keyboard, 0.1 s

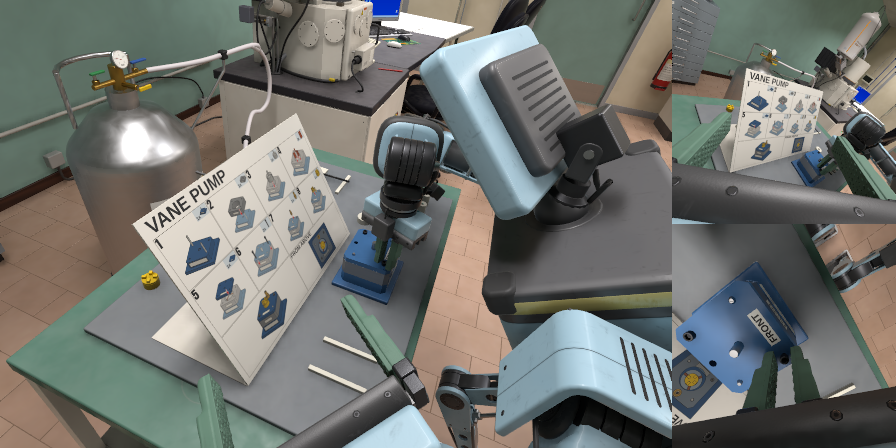R 136 487 518, -1 100 -1, 72 0 -69, 16. L -16 258 164, -40 16 90, 85 -32 43, 110. Base. Camera 588, 5 62 78, 100 -9 0

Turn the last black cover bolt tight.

-
